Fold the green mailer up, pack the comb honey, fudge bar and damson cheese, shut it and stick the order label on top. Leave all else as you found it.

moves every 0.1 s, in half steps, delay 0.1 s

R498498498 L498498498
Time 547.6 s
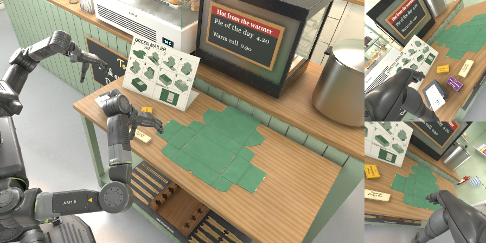C544 R469719457500600500586500551096t515488623i521606624m504606625r487607622l472604602e456707374 L405706530500600500414500449096t515512623i521394624m504394625r487393622l472396602e321698544

R498492498 L499492496
R497478495e493470493 L497478495e511498498
R495460495502500498500e487444485 L495460495502500498500e515490497
R495444495e483428484 L495448495e516480493
R497446495e483434492 L495444495e518476491
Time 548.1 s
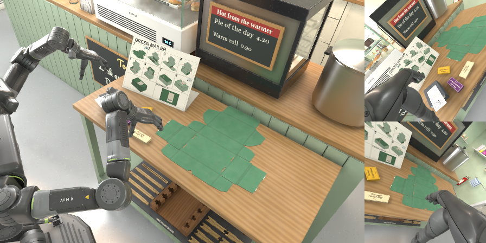C544 R469713457501600500586499551096t515488623i521606624m504606625r487607622l472604602e455701373 L404700530501600500414501449096t515512623i521394624m504394625r487393622l472396602e323697544

R500448498500500500500e483438494 L498446498500500500500e516470491
R500452498e483440494 L502452498e510466490
R500452498e485442495 L502454498e506464491
R500460498e487450495 L500460498e504468493
R500464498e488456498 L498462498e504472493
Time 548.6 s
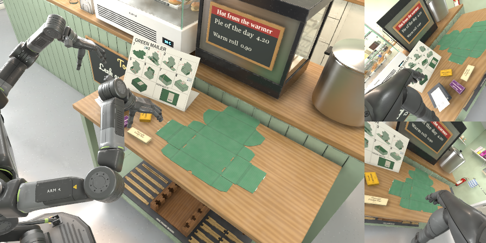C544 R469700457501600500586499551096t515488623i521606624m504606625r487607622l472604602e450684371 L404687530501600500414501449096t515512623i521394624m504394625r487393622l472396602e326688541

R500458498e488450498 L500456498e508468491
R498458498e488452498 L500458498e508470491
R498460498500500500500e488450498 L500460498e508470491
R500462498e488448498 L500460498500500500500e508470491
R500466498e491450496 L502466498e508474491
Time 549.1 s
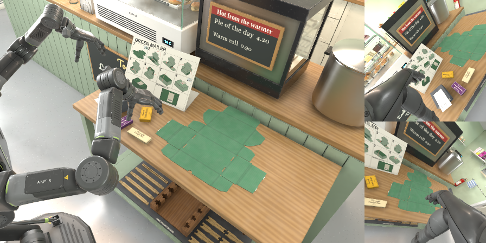C544 R469691457500600500586500551096t515488623i521606624m504606625r487607622l472604602e447672370 L405678530501600500414501449096t515512623i521394624m504394625r487393622l472396602e327681539

R500480498e495466497 L500480498500500502500e509486494
R502494498500500502500e498484500 L500492498e511502496
L500500498
R500496498500500500500
hold
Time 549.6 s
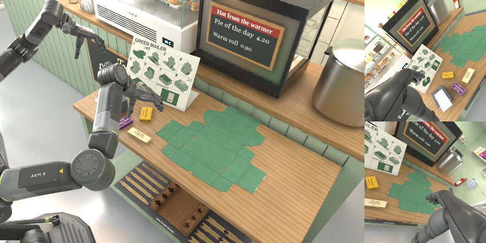C544 R470688457499600499586501551096t515488623i521606624m504606625r487607622l472604602e446665369 L405675530500600500414500449096t515512623i521394624m504394625r487393622l472396602e329678538

hold
hold
B501497501
B504492503
B507484507
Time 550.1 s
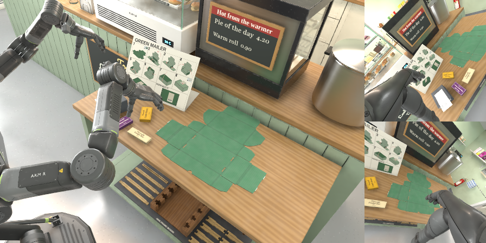C544 R469687457500600500586500551096t515488623i521606624m504606625r487607622l472604602e446665369 L405675530500600500414500449096t515512623i521394624m504394625r487393622l472396602e329678538

B511476510
B514469512
B517464514
B519458518
B522452520
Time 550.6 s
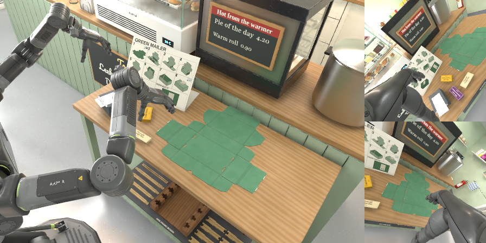C544 R482688453500600500584500555096t515488623i521606624m504606625r487607622l472604602e460665364 L414674523500600500416500445096t515512623i521394624m504394625r487393622l472396602e337678529

B525447522
B527443523
B528440524
B529437526
B530436527
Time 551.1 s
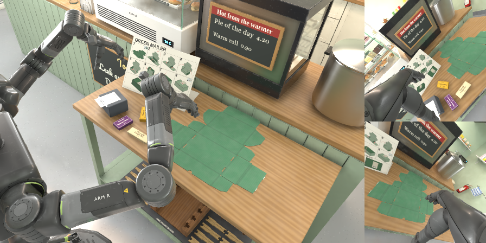C544 R505688448500600500579500562096t515488623i521606624m504606625r487607622l472604602e489665358 L431675512500600500421500438096t515512623i521394624m504394625r487393622l472396602e353678512

B531434527
B532434527
B531435527
B530437526
B529438526
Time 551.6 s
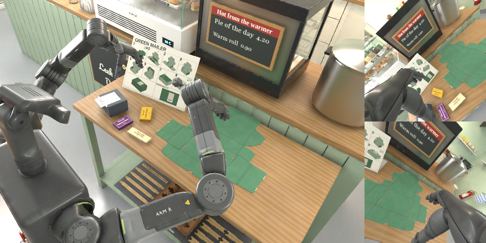C544 R533688444500600500572500569096t515488623i521606624m504606625r487607622l472604602e526665353 L453675500500600500428500431096t515512623i521394624m504394625r487393622l472396602e375678493

B527442524
B525446522
B523451520
B521456518
B518461516
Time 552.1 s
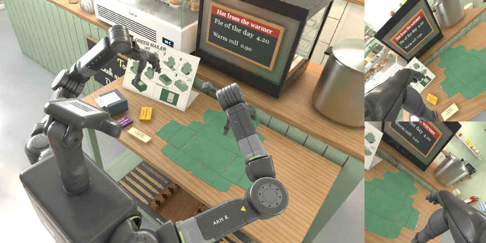C544 R556688443500600500566500575096t515488623i521606624m504606625r487607622l472604602e558664352 L472674492500600500434500425096t515512623i521394624m504394625r487393622l472396602e395678478

B515467514
B512474511
B509480508
B505488505
hold
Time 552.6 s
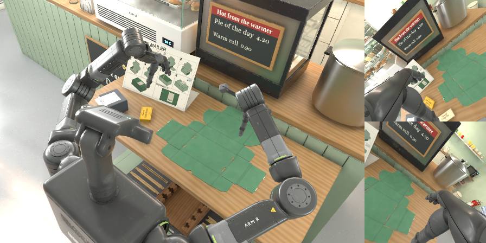C544 R568688443500600500563500578096t515488623i521606624m504606625r487607622l472604602e575664352 L482674489500600500437500422096t515512623i521394624m504394625r487393622l472396602e407678470

hold
hold
hold
hold
hold
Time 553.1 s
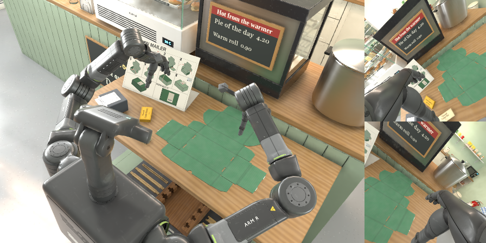C544 R567687443500600500563500578096t515488623i521606624m504606625r487607622l472604602e576664353 L481674489500600500437500422096t515512623i521394624m504394625r487393622l472396602e407678470

hold
hold
hold
hold
hold
Lm500501500
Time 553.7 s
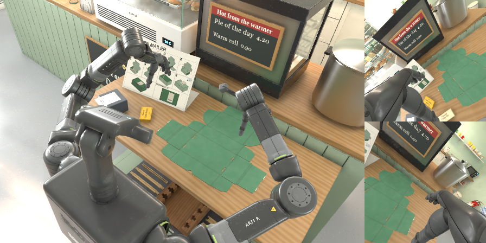C544 R567687443500600500563500578096t515488623i521606624m504606625r487607622l472604602e576665353 L481675489500600500437500422096t515512623i521394624m504394625r487393622l472396602e408678470

Li498500500m500515500r500508501l500501501
Li496500500m500547485r500538496l502520507
Li495500500m501554465r502562471l505552498
Lm502540454r502552451l507562471
Li498500500m502516466r503524452l505539452
Ll502512463
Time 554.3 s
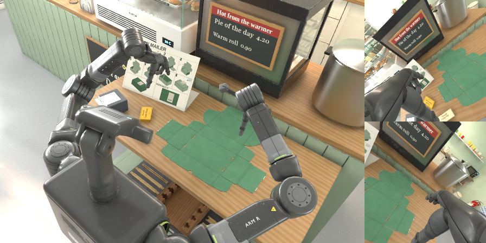C544 R567687443500600500563500578096t515488623i521606624m504606625r487607622l472604602e576664353 L481675489500600500437500422073t515512623i516396624m505452591r489456593l477450598e408678470

Lm501501495l500499484
Ll501500498
Rm500499500 Lr500500499l501500498
Ri498500500m500485500r500492501l500499501 Ll500500498
Ri496500500m500453485r500462496l502480507
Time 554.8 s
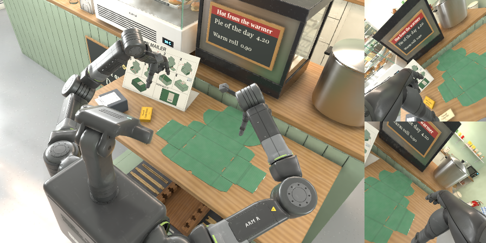C544 R567687443500600500563500578096t515488623i521606624m504605625r487606622l472604602e576664353 L481674489500600500437500422072t515512623i515394624m507456575r490460566l479462561e408678470

Ri495500500m501446465r502438471l505448498
Rm502460454r502448450l507438471
Ri498500500m502484466r503476452l505461452
Rl502488464
Rm501499495l500501484
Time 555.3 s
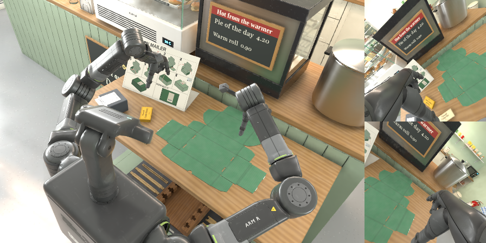C544 R567687443500600500563500578072t515488623i516605624m506544577r490540571l479538569e576664353 L481675489500600500437500422072t515512623i515394624m507456575r490460566l479461560e408678470

Rr500500498
R498498498l500501497
R496502501502500502500
R489506506505500507500
R479510512509498514500
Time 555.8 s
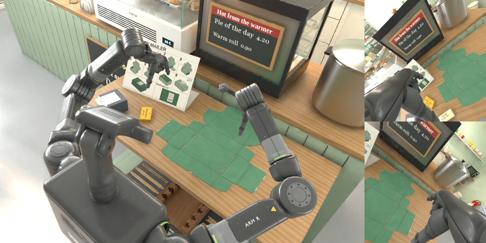C544 R567688444499600500563501578072t515488623i515606624m507544575r490540567l478539560e576665353 L481674489500600500437500422072t515512623i515394624m507456575r490460566l479461560e408678470

R470514518512498521500
R460518525515498528500e504522501
R451518531519498535500e504522503 Le500502500
R444518534522500541500e504530501
R436510534525502550500e504538501
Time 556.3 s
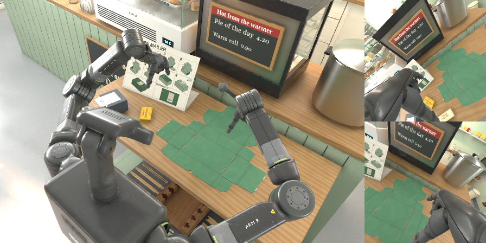C544 R556692451476596512561505579072t515488623i515606624m507544575r490540566l478539560e577670354 L481674489500600500437500422072t515512623i515394624m507456575r490460566l479461560e408679470

R430514533523504558500e504546501
R426502534523504566500e502550502
R424492533524506572500e500554502
R427482530524510581500e500558498
R433472527522512590500e498564498
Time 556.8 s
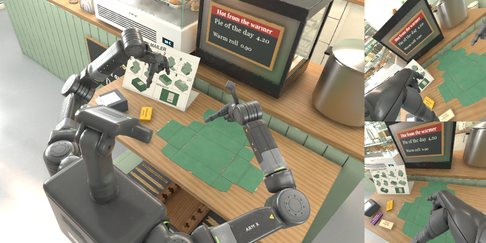C544 R536692461431565531557522579072t515488623i515606624m507544575r490540566l478540560e577680354 L481674489500600500437500422072t515512623i515394624m507456575r490460566l479461560e407678470

R449458522521514598500e497564493
R466450518518516604500e496566491
R487438512513518615500e494566489
R514424509506518630500e492562490
R547414508501518645500e490554490
